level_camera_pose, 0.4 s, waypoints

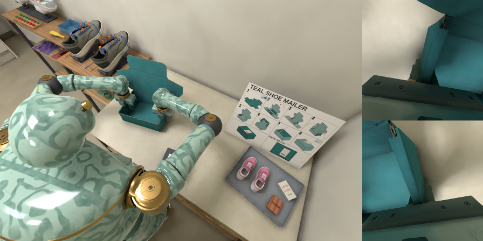R -87 820 504, 0 100 1, 95 1 -32, 9. L -306 817 586, 0 100 0, 95 0 -33, 14. Base. Camera 840, 1 85 52, 100 -1 0
R478705376500600501595501468009 L424704396500600500595500467014 B500500500

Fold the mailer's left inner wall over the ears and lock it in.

R478706376499600502595502468007 L422704397500600499595499467013
